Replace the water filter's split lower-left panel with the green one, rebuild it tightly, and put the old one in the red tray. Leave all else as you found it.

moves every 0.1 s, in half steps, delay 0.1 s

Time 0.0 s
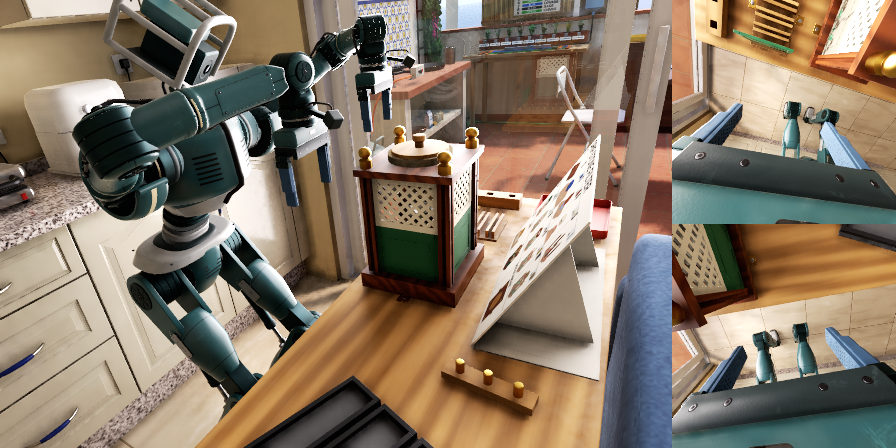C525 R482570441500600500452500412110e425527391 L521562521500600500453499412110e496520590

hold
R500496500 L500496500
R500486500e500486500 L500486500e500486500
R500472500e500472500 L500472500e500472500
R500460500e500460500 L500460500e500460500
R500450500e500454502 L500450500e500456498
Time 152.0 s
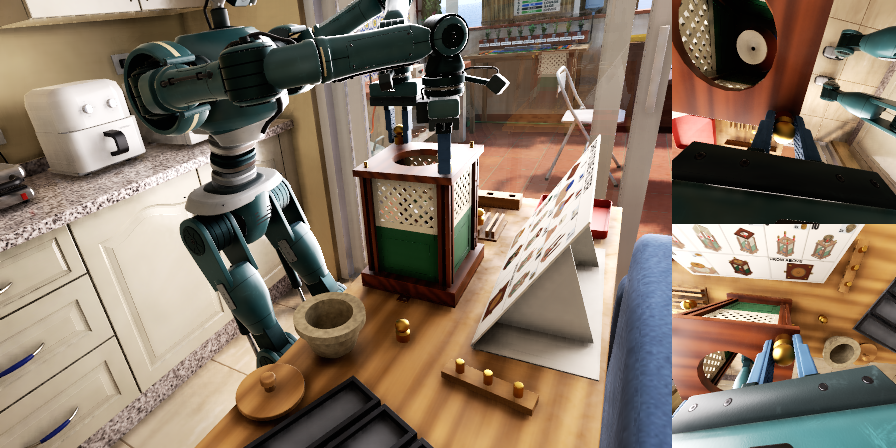C525 R543564433500600500477500403026e469513421 L530565488500600500416500554026e538486559

hold
R500500500500546500500 L500500500500546500500
R500500500500592500500 L500500500500594500500
R500500500500612500500 L500500500500614500500
R500500500500614500500e500490502 L500500500500614500500e509518502
R500500500500616500500 L500500500500614500500
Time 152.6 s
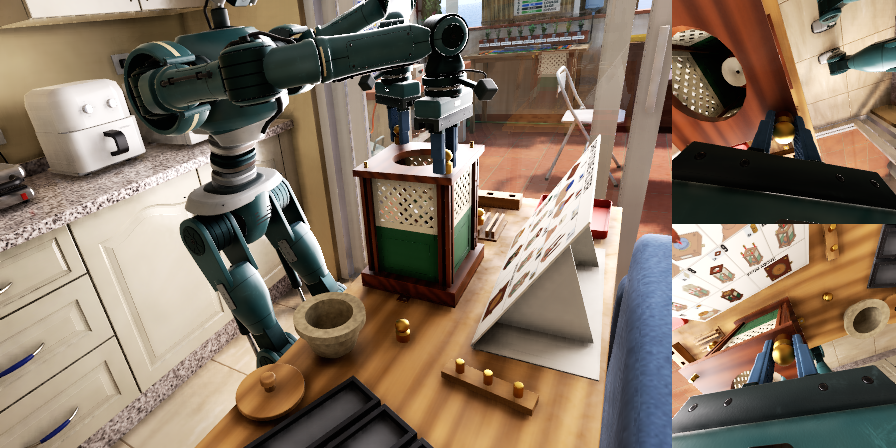C525 R543564433500600500424500435026e469513420 L530565488500600500465500594026e540490559

R500500500500614500500 L500500500500614500500
R500500500500614500500 L500500500500614500500
R500500500500616502500 L500500498500614500500
R500500500500616502500 L500500498500614500500e504514501
R500500500500614502500 L502500500500614500500
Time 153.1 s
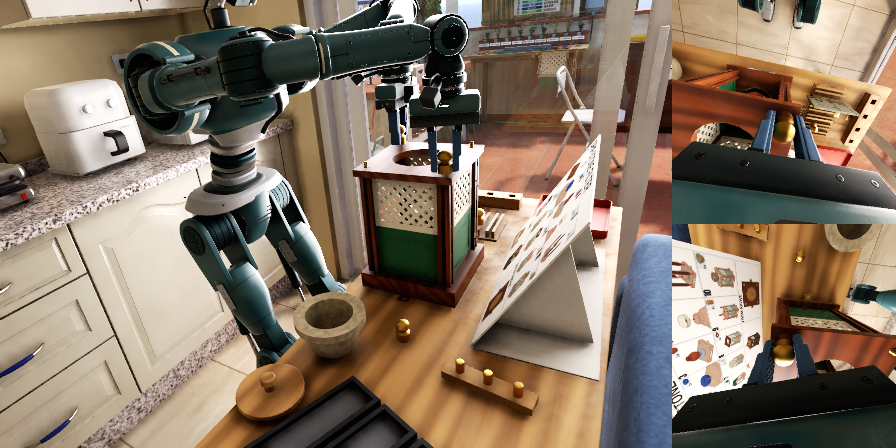C525 R543564433500600500409500542026e469511421 L530566488500600500570500571026e543496560

R498500500500614502500 L502500500498616500500
R498500500500614502500 L500500500498616500500
R498500500500616502500 L500498500500616498500e504512501
R498500500500616502500 L500498498500614498500
R500500500500614502500 L500498498500614500500
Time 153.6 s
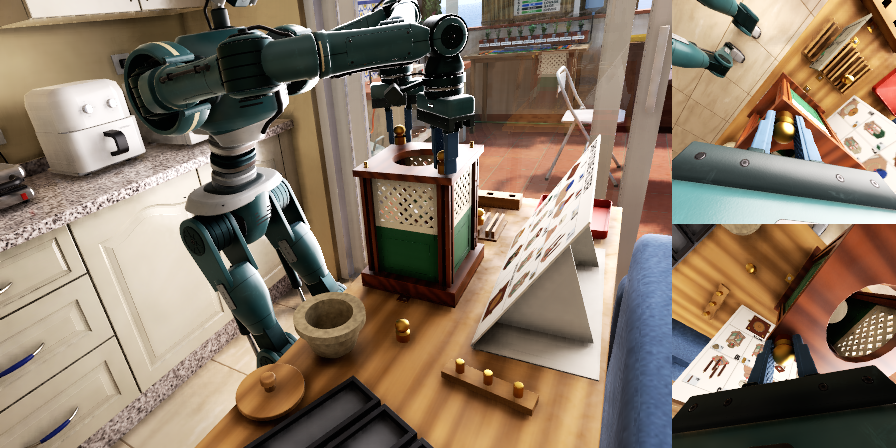C525 R543564433501600500491500600026e468510421 L530566488500600500597500475026e544500561

R500500502500614502500 L500498500500616500500e502510502
R500500502500614500500 L500498500498614500500
R498500500500616500500e502490502 L500498500498614500500
R500500500500616500500 L500498498500614500500
R500500500500616500500 L500498500500616500500
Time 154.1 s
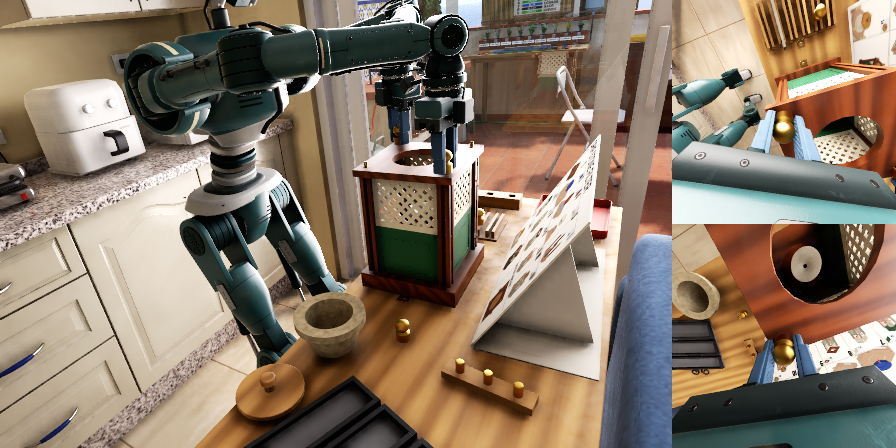C525 R543564433500600500575500567026e469509421 L530566488499600500538501407026e545503561

R500502500500614500500 L500498500498616498500e502510502
R500502500500614500500 L500498500498614500500
R500502500500616502500 L500498498500614500500
R500502500500616502500 L500498498500616500500e500504500
R498502500500614502500 L500498500498614500500
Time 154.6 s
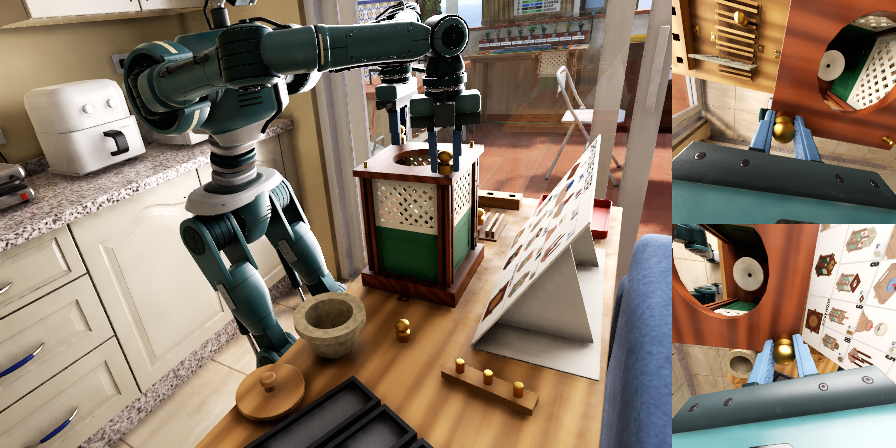C525 R543564433500600500595500469026e469508421 L530566488500600501439500421026e545506561

R498502500500606502510 L500498500498608500510
R498502500500568502508 L500498500500568500508
L500500500500526500500
R500502500500504502500 L500502500500504500500
hold
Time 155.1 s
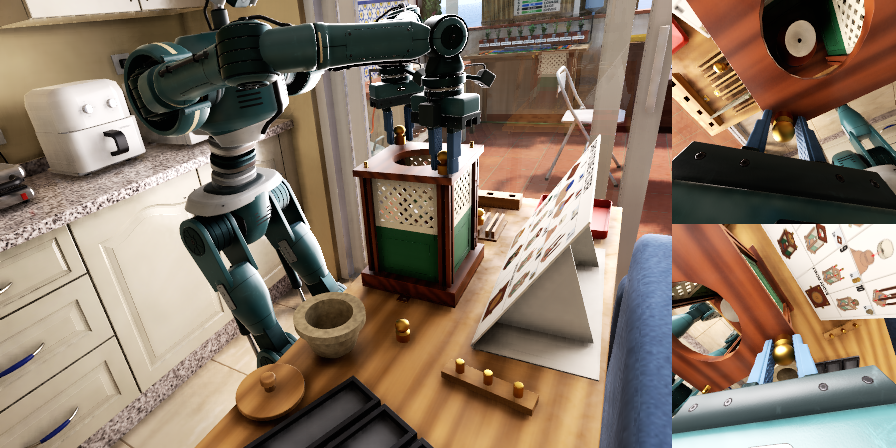C525 R543564433500600500560500420026e468507422 L531565488500600500404500471034e546508561

hold
R500500500
hold
R500498500500492500500 L500500500500492500500
R500498500500454500500 L500500500500454500500
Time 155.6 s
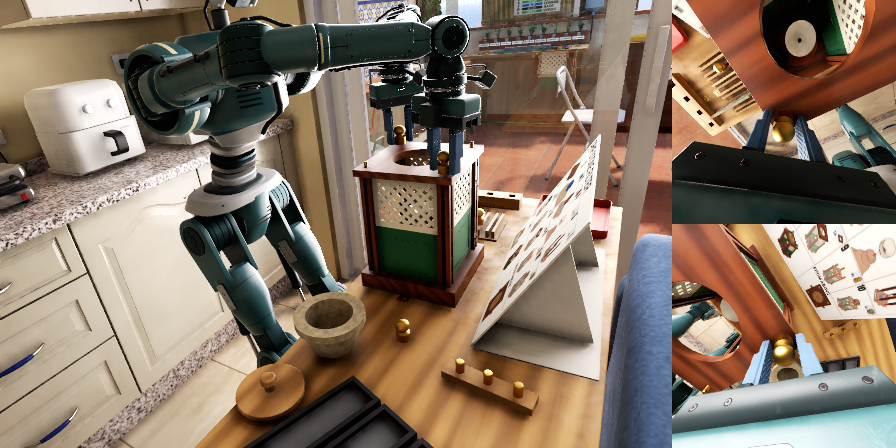C525 R543564433500600500560500420034e469507422 L531566488500600500404500471034e546508561

R500500500500412500500 L500500500500412500500
R500500500500390500500 L500500500500390500500e498486500
R500500500502386500500 L500500500500386500500
R500500500502386498500 L500500500500386500500
R500500498500386498500 L500500500500386500500
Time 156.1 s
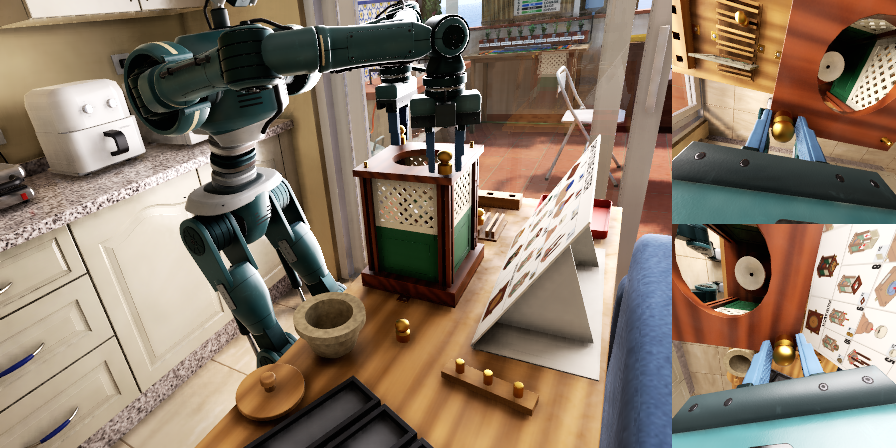C525 R543564433500600500600500501034e469508421 L531566488500600500467500406034e545505561

R500500500500386500500 L500500500500386500500e498488500
R500500500500386500500 L500500500498386500500
R500500500500386500500 L500500500498386500500
R500500500500384500500 L500500500500384500500e496484499
R500500500502386500500 L500500500500386500500
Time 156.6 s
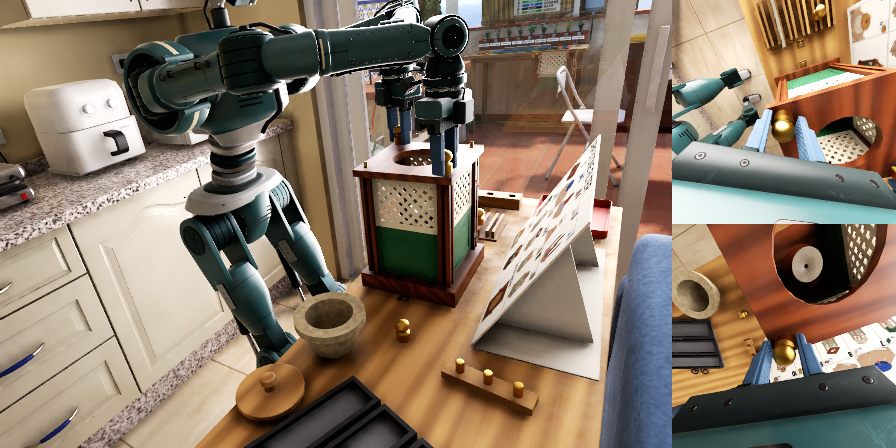C525 R543564433500600500558500581034e469510421 L531566488500600500557500418034e545503561

R500500500502386500500 L500500500500386500500
R500500500500386498500 L500500500500386500500
R500500502500384498500 L500500500500384500500e495482497
R500500500500386500500 L500500500500386500500
R500500498500386500500 L500500500500386500500
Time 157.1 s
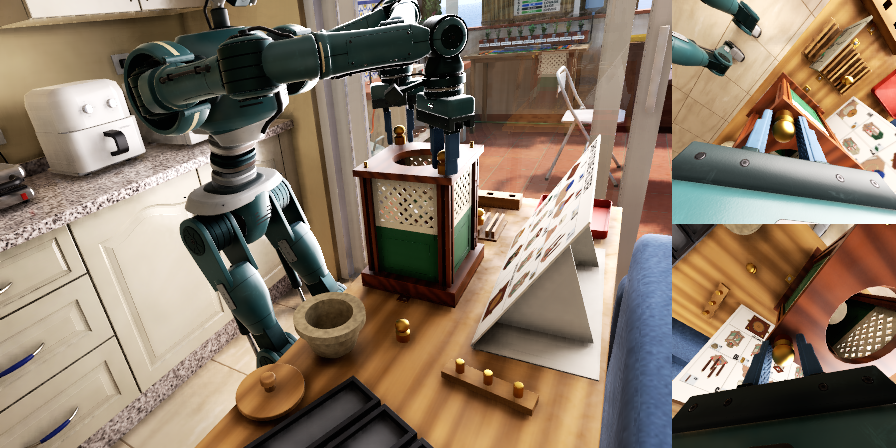C525 R543564433500600500459500591034e468511421 L531566488500600500600500508034e544499561

R500500500500386500500 L498500500500386500500
R500500500502386500500 L500500500500386500500e493482497
R500500500502384500500 L500500500500386500500
R500500500500386500500 L500500500500386500500
R500500500500386500500 L500500500500386500500
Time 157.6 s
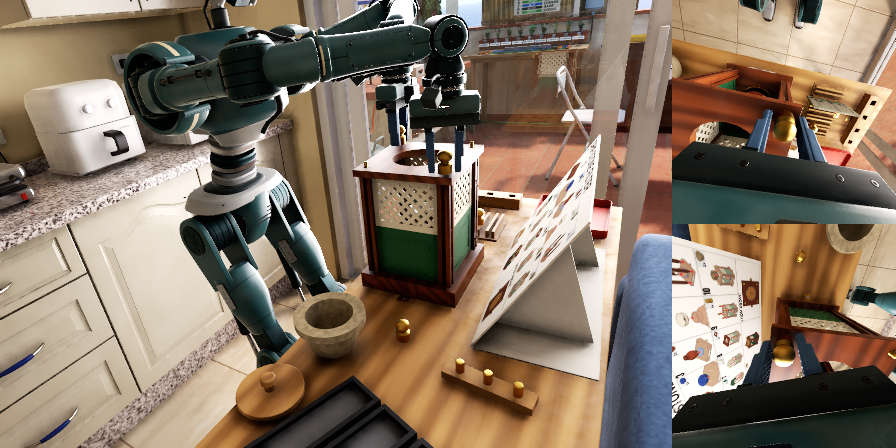C525 R543564433500600501401500511034e469512420 L531566488500600500545500589034e542495560

R500500500500386500500 L500500500500384500500e491476496
R500500500500386500500 L500500500500386500500
R500500500500386500500 L500500500500386500500
R500500500500384500500 L500500500500386500500
R500500500500394500500 L500500500500394500500
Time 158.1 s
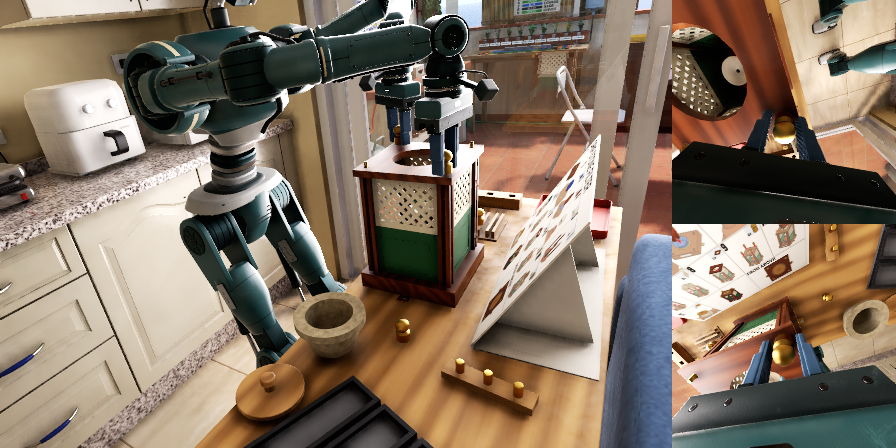C525 R543564433500600500440500420034e469513421 L530566488500600500445500583034e540490559

R500500500500432500500 L500500500500432500500
L500500500500472500500
R500500500500496500500
R500500500500500500466 L500500500500500500466
hold
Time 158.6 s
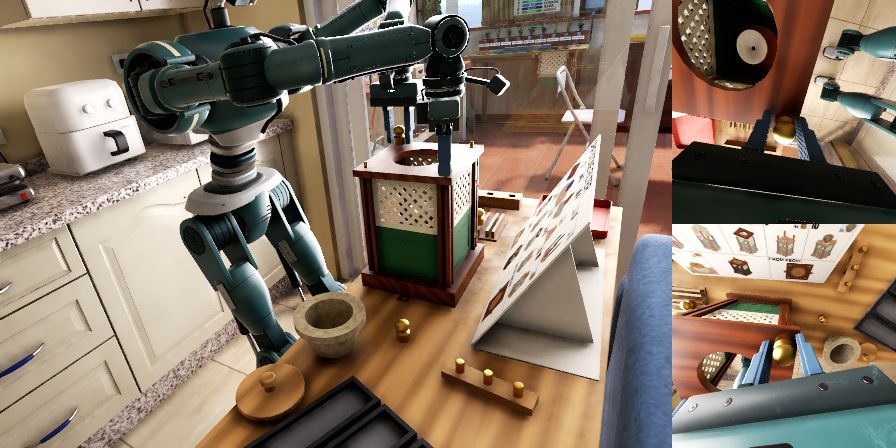C525 R543564433500600500477500403034e469513421 L531566488500600500416500554033e539487559

hold
hold
hold
hold
R500500500500546500500 L500500500500548500500e500504500
R500500500500592500500e496492499 L500500500500594500500
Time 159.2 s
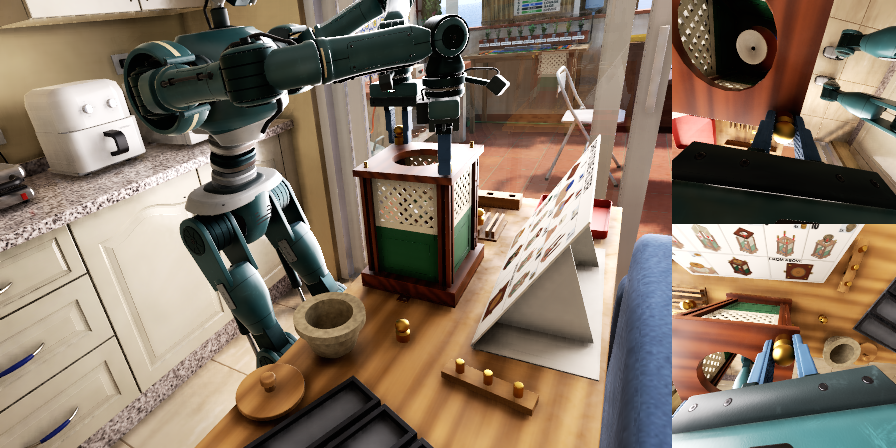C525 R543564433500600500474500403026e469513421 L530566488500600500418500557025e539487559

R500500500500614500500 L500500500500614500500
R500500500500614500500 L500500500500612500500
R500500500500614500500 L500500500500612500500
R500500500500614500500 L500500500500614500500
R500500500500614500500 L500498500500616500500
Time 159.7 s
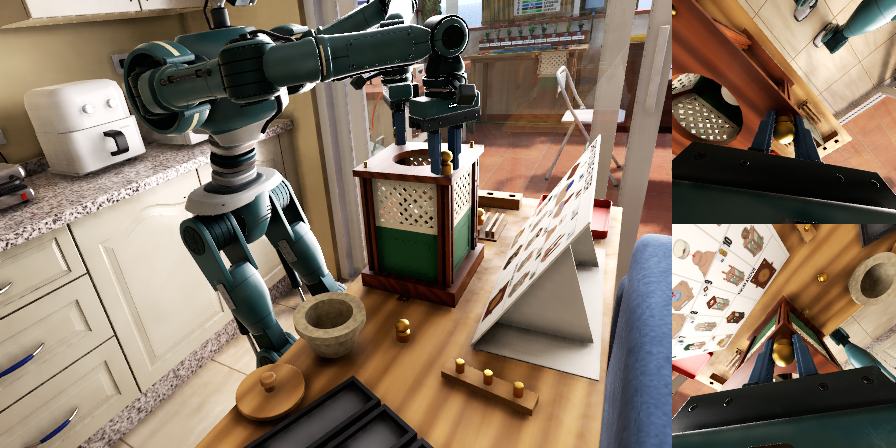C525 R543564433500600500404500471026e469512421 L530566488500600500505500600025e541492560

R500500500500616500500 L502498500500616500500
R500500500500616500500 L502498498500614500500e504512501
R500500500500614500500 L500498498500614498500
R500500500500614502500 L500498498500616498500
R500500500500616502500 L500498500498616498500
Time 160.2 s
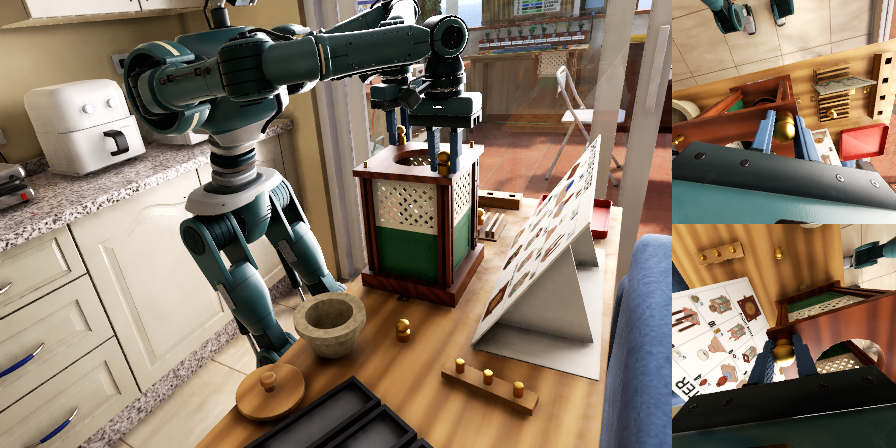C525 R543564433501600500434500575026e469512420 L530566488500600501593500536025e543498560

R498500500500614502500 L502498500498614500500
R498500500500614502500e500488502 L500498500498614500500e502510502
R498500500500614502500 L500498498498614500500
R500500500500616502500 L500498498498614500500
R500500500500616500500 L500498498498614500500
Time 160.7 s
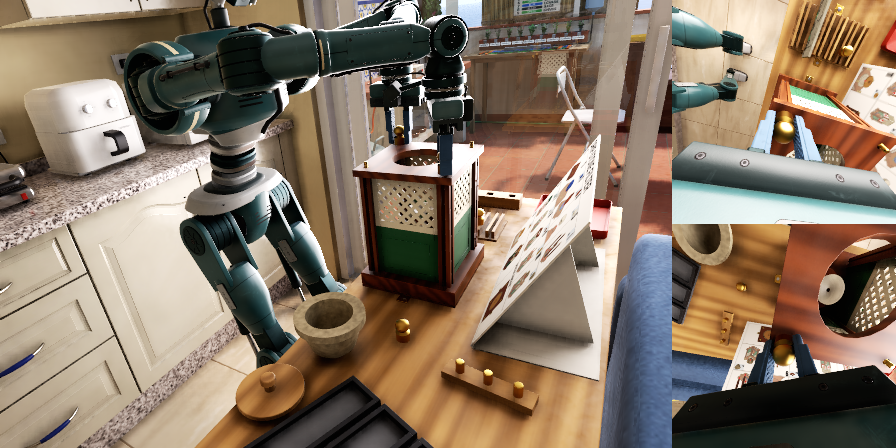C525 R543564433500600500522500598026e468510421 L531566488500600501584501446025e544501561

R500500500500614500500 L500498500498614500500e503510504
R500500500500614500500 L500498500498616500500
R500500500500614502500 L500498500498614500500
R500500500500614502500 L500498498498614500500
R498500500498614502500 L498498498498614500500e500504502
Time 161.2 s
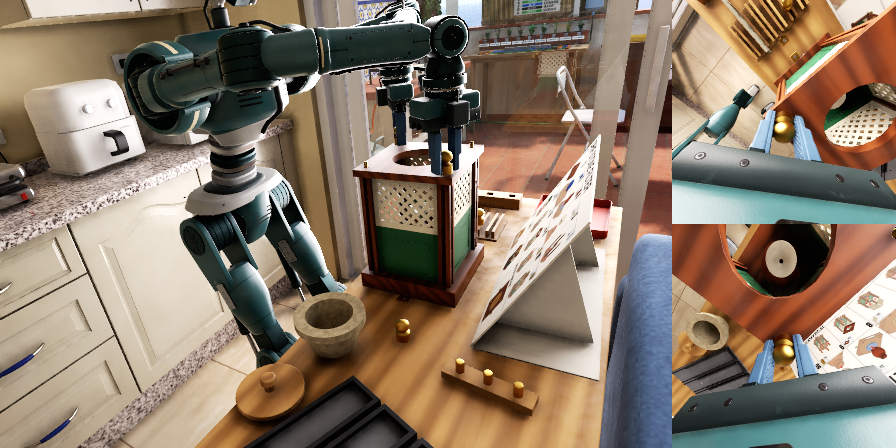C525 R543564433500600500595500531026e469509421 L531566489500600501497501400025e545505561

R498500500498614502500 L498498498498614500500
R498500500498614502500 L500498500498614500500
R498500500500614502500 L500498500498614500500
R498500500500608502510 L500498500498608500510
R498500500500570502508 L500498498500570500509
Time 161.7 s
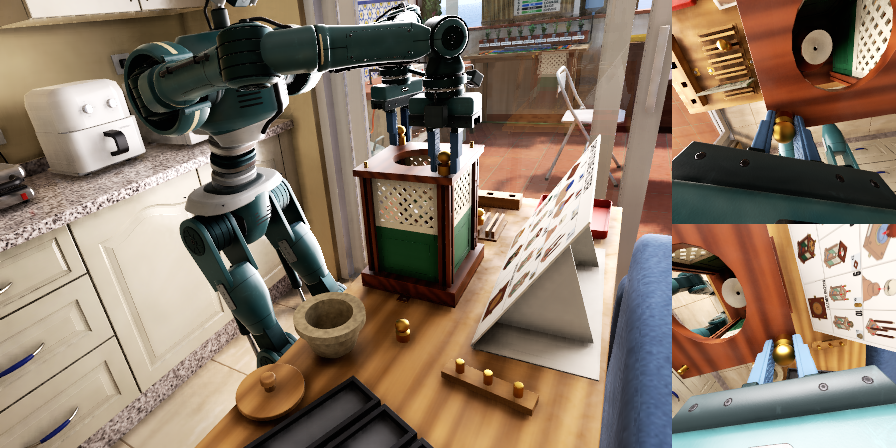C525 R543564433500600500569500427032e469507422 L531566488500600500408500460028e546508561

L500500500500526500500
R500502500500504500500
R500502500500492500500 L500502500500492500500
R500500500500454500500 L500500500500454500500e498488500
R500498500500412500500 L500500500500412500500
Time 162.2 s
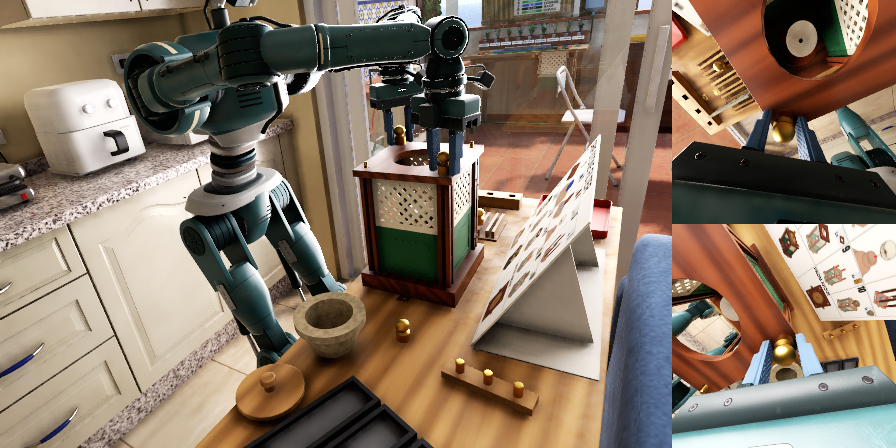C525 R543564433500600500570500428034e469507422 L531566488500600500409500459034e546508561

R500500500502390500500 L498500500500390500500
R500500500502386500500 L498500500500386500500
R500500500500386500500 L500500500500386500500
R500500500500386498500 L500500500500386500500e498486500
R500500502500384498500 L500500500500386500500
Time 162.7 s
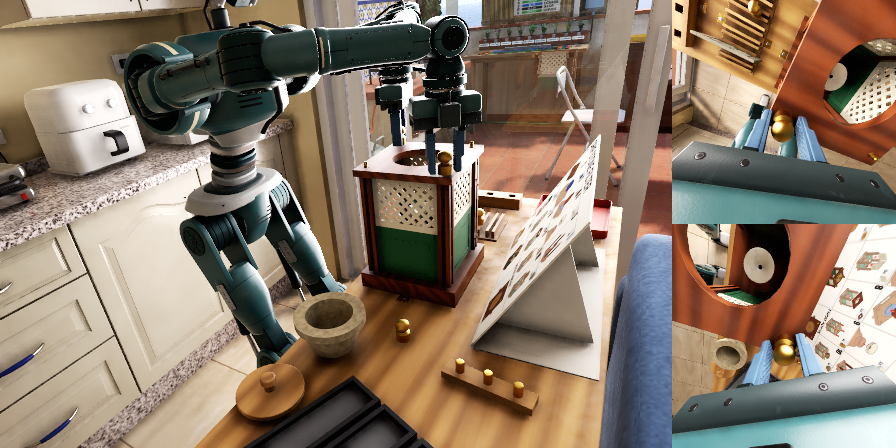C525 R543564433500600500598500522034e469509421 L530566488500600500487500401034e545505561

R500500500500386500500 L500500500500386500500
R500500500500386500500 L500500500500384500500
R502500500500386500500 L502500500500384500500e496484501
R500500498500386500500 L500500500498386500500
R500500500500386500500 L500500500498386500500
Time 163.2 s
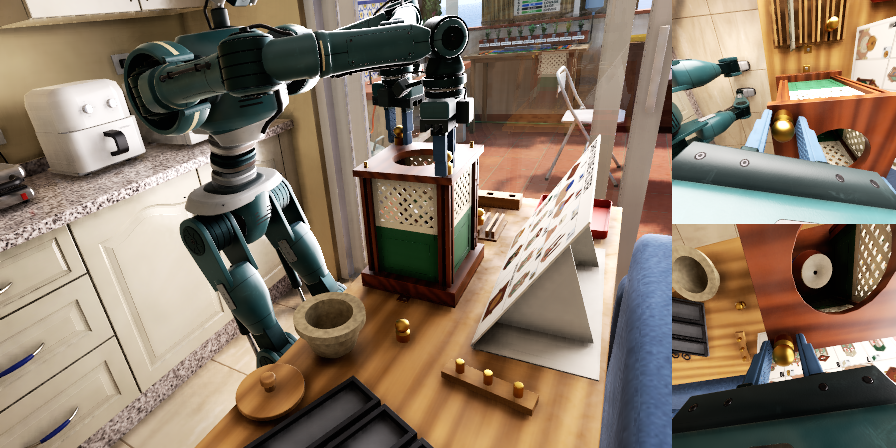C525 R543564433500600499531500595034e469511421 L531566488500600500579500439034e544502561

R500500500502386500500 L500498500500386500500
R500500500502386500500 L500500500500386500500
R500500498500384500500 L500500500500386500500e493478497
R500500500500384498500 L500500500500386500500
R500500502500384500500 L500500500500384500500
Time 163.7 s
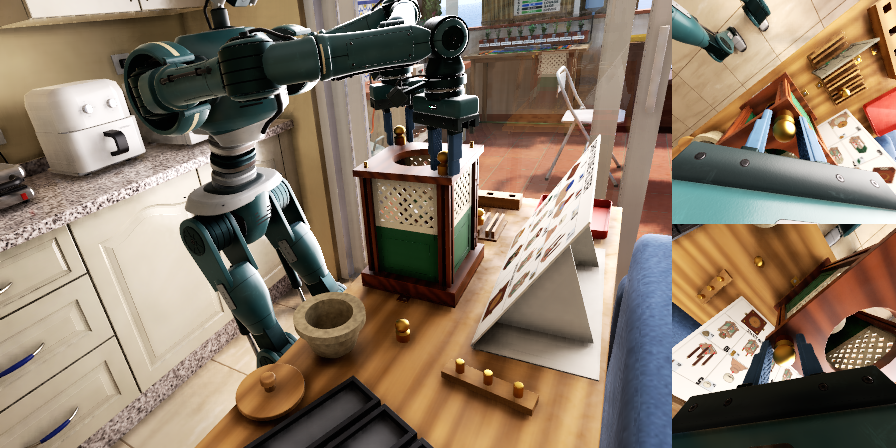C525 R543564433500600500433500574034e469512421 L531566488500600500593500537034e543497561

R500500500500386500500e502496502 L500500500500386500500
R500500500500386500500 L500500500500386500500
R500498500502386500500 L500500500500386500500
R500500500502386500500 L500500500500384500500
R500500500500386500500 L500500500500384500500e491478496
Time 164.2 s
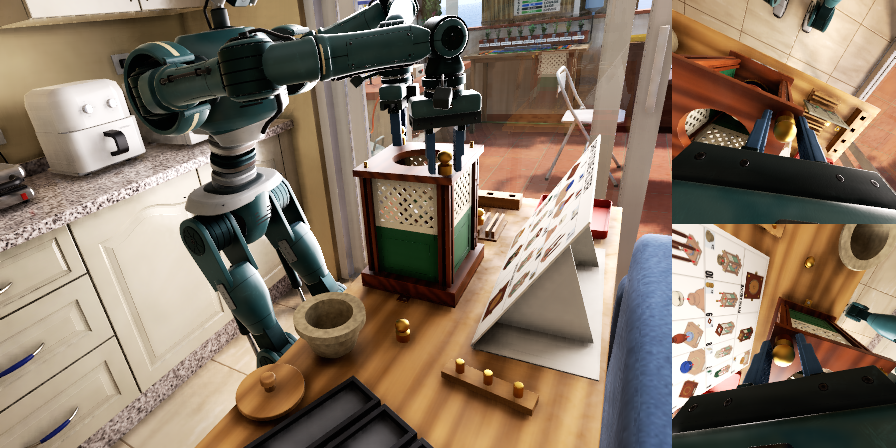C525 R543564433500600500400500490034e469512421 L531566488500600500525500597034e542495560

R500500500500386500500 L500500500500386500500
R500500500500384500500 L498500500500386500500
R500500500500384500500 L500500500500386500500
R500500500500392500500 L500500500500392500500
R500500500500432500500 L500500500500432500500
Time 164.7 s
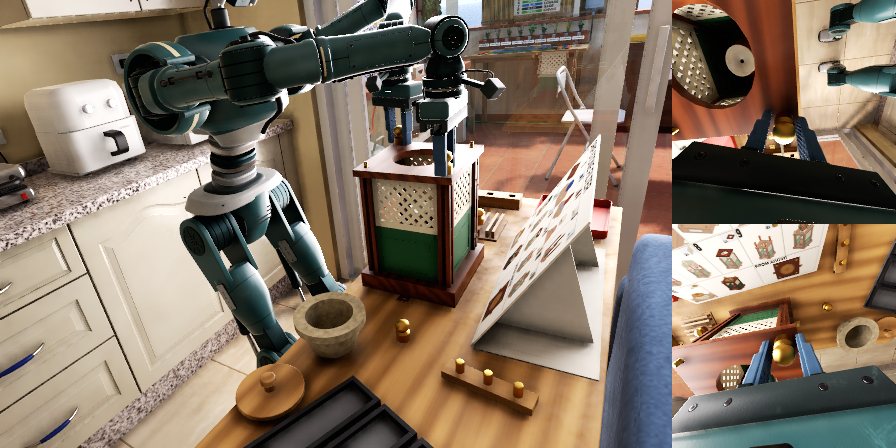C525 R543564433500600500466500406034e469513421 L531566488500600500423500564034e539488559

R500500500500474500500 L500500500500474500500
hold
R500500500500500500466 L500500500500500500466
hold
hold
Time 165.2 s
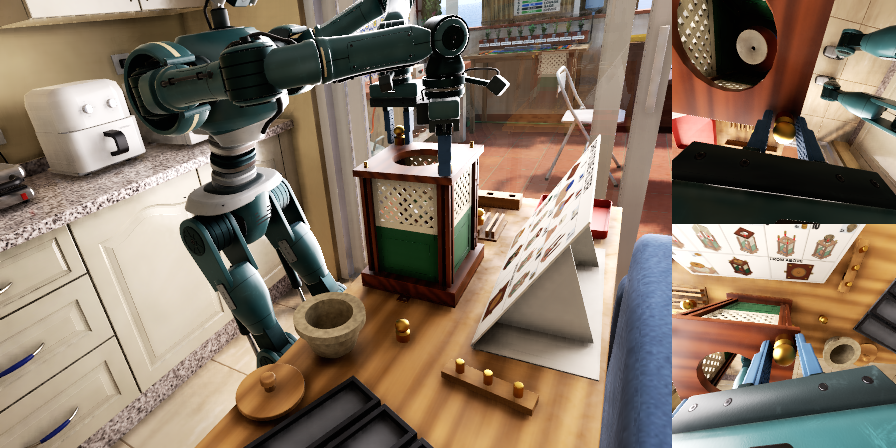C525 R543564433500600500477500403028e469513421 L530566488500600500416500555027e539488559

hold
hold
hold
R500500500500546500500 L500500500500546500500e502504502
R500500500500594500500 L500500500500592500500
R500500500500614500500 L500500500500614500500
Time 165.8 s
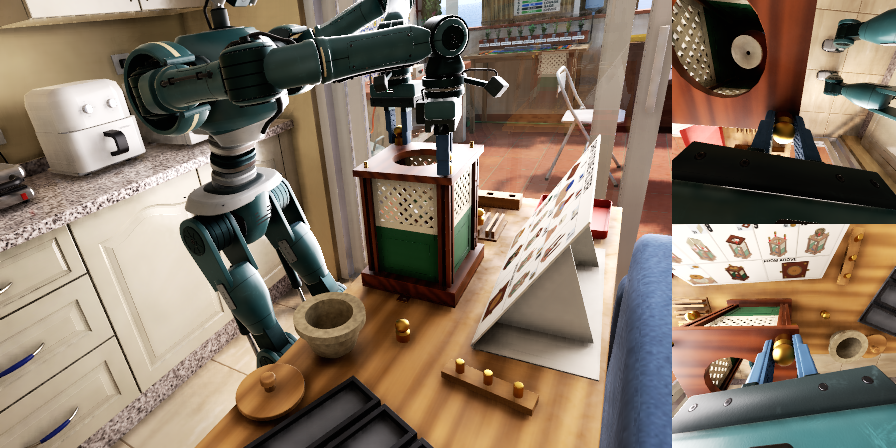C525 R543564433500600500448500415026e469513421 L530566488500600500438500578026e540489559

R500502500500614500500 L500500500500614500500
R500500500500614500500 L502500500500614500500
R500500500500616500500 L502500500500616500500e507516503
R500500500500616500500 L502500500500616500500
R500502500500614502500 L500500500500614500500
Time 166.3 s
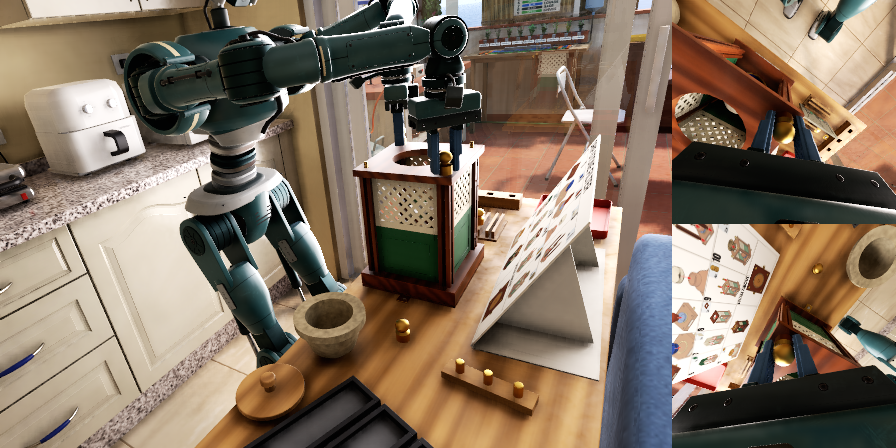C525 R543564433500600500400500492026e469513420 L530566488500600500526500596026e542494560

R500502500500614502500 L500500500500614500500
R500502500500614502500e498488502 L500500500500614500500
R498502500500614502500 L500500498500614500500
R498502500500616502500 L500500498500616500500e502508502
R500502500500616502500 L500500500500616500500
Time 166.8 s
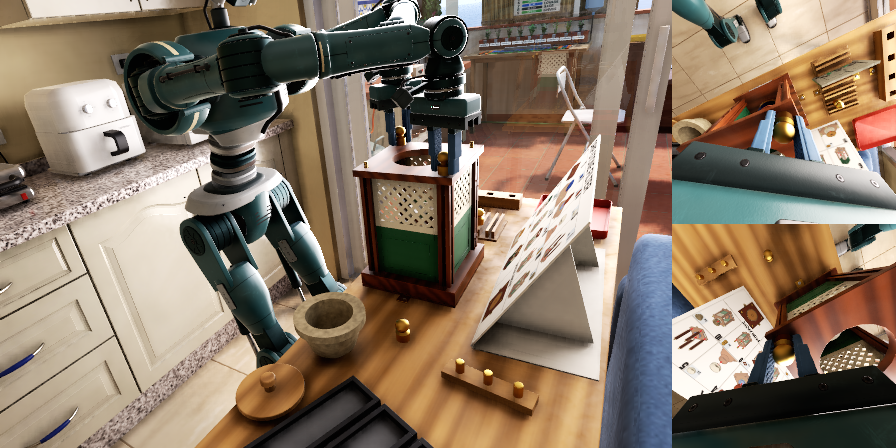C525 R543564433501600500442500581026e468511421 L530566488500600500596500527026e544499561

R500502500500614502500 L500500500500616500500
R500502500500614502500 L500500498500614500500
R500502500500614500500 L500500498500614500500
R500502500500614500500 L500500498500614500500e502508502
R500502500500616500500 L500500498500616500500
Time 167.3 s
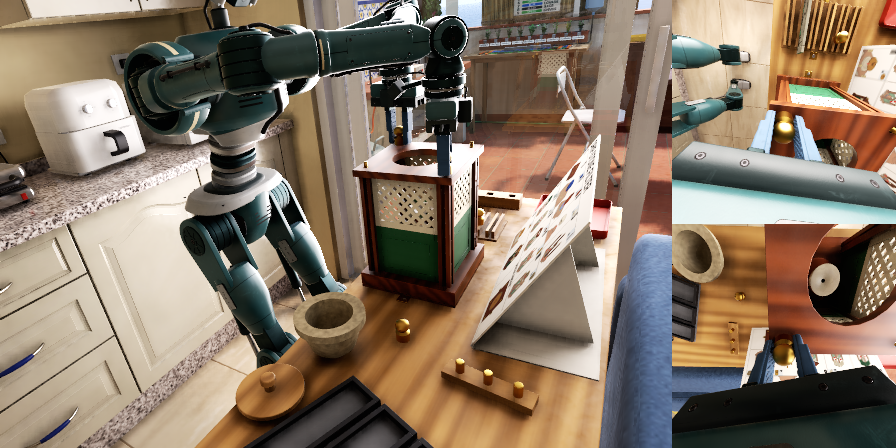C525 R543564433500600500540500592026e469510421 L531566489500600500572500431026e545503561

R500502500500616500500 L498500500500618500500
R500500500500618500500 L500500500500618500500
R502500498500618500500 L500500500500616500500
R500500500500610502500 L500500498500610500500e502508502
R500500500500572502500 L502500500500572500500
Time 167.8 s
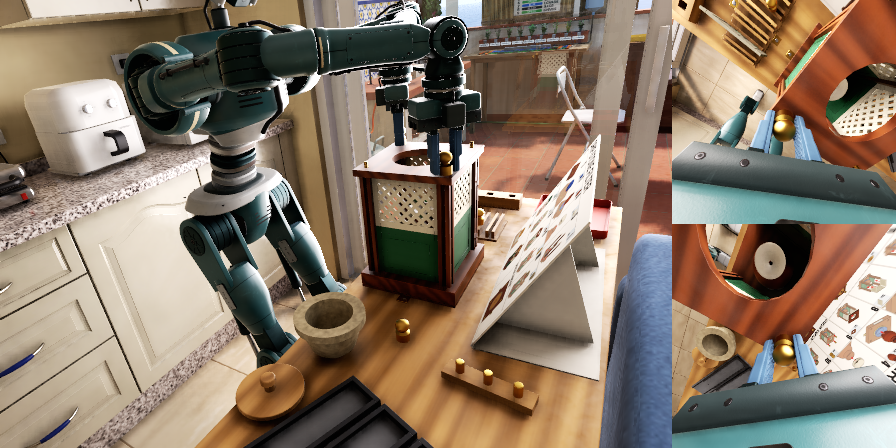C525 R543564433500600500599500513026e468509421 L530566489500600500478500402026e545506561

L502500498500528500500
L500500498500508500500
hold
R499500496498502500500
hold
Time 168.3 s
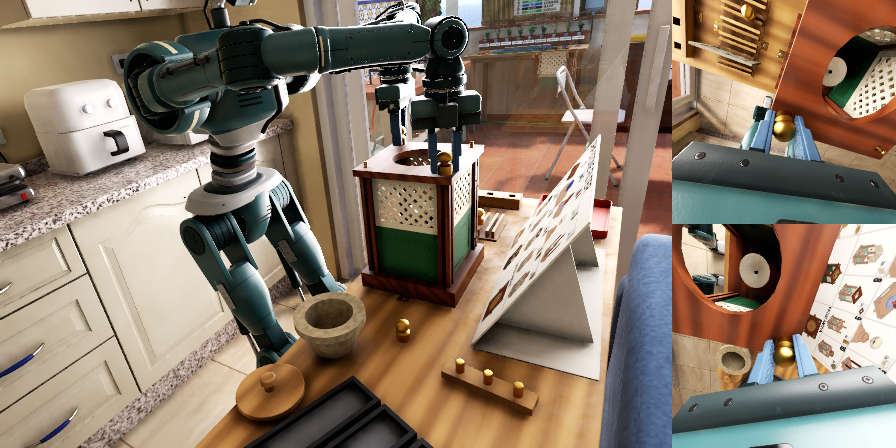C525 R543564434500600500600500492026e469508421 L530566489500600500458500409026e545506561

hold
R499500496500502500514 L500500500500502500514
hold
hold
hold
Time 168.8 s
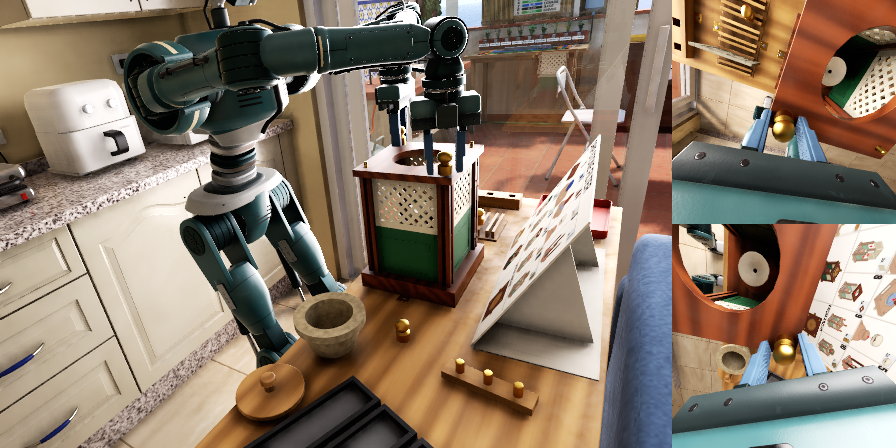C525 R543564433500600500600500491040e468508421 L530566488500600500457500410039e545506561

hold
hold
hold
R500488500500494500500 L500488500500494500500
R500470500500488500500 L500470500500488500500
R500442500500478500500 L500442500500478500500
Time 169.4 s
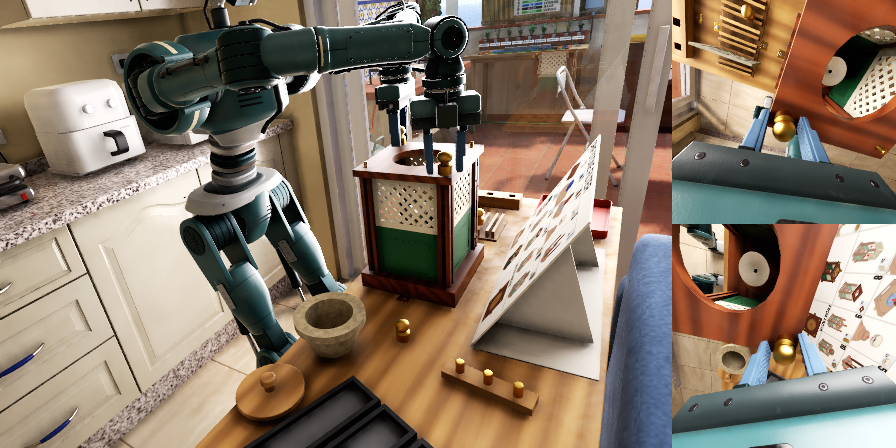C525 R543564433500600500600500492040e468508421 L530565488500600500458500409040e545506561

R497426496500470500506 L502426502500470500506
R485438479500466500500 L521438514500466500500
R469462459500464500500 L543462530500464500500
R455486440500464500500 L564486542500462500500e500492549
R447502431500464500500 L575502548500462500500e501500553
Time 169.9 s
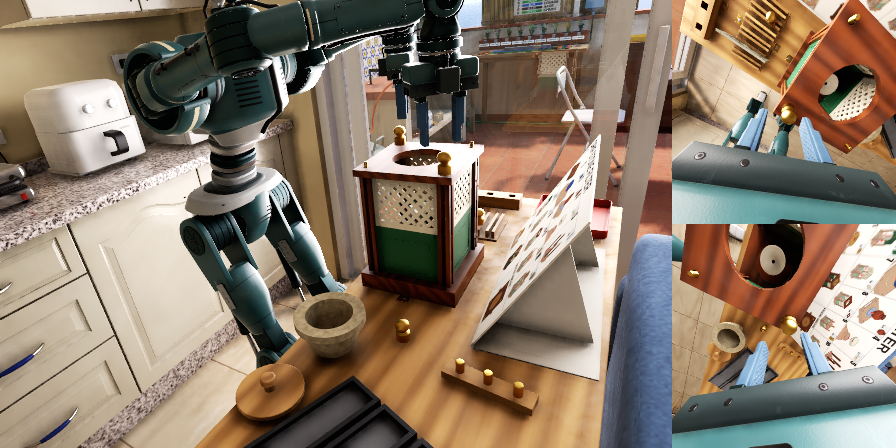C525 R540549429500600500598500519046e465502419 L535551491500600500484500401046e544500565

R445516434500464500500 L577512547500464500500
R451526441500464500500 L575518544500464500500
R457540450500462502500 L569528535500464500500
R465552460500464502500 L561540526500464500500
R474568473500464500500 L556556515502462500500
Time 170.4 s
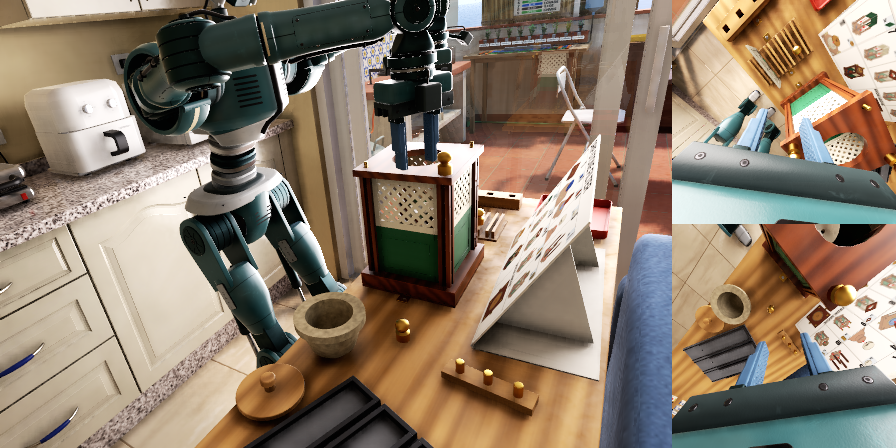C525 R527554413500600500587500550046e452505407 L554554503500600500518500402046e544502577

R480580484500464500500 L548566504500464500500
R484588491500464500500 L542576497500464500500
R487590495500464500500 L539582492500464498500
R487594495500464500500 L537588490500464498500e506532478
R489594496500462500500e495536495 L536588488500464500500e503532477
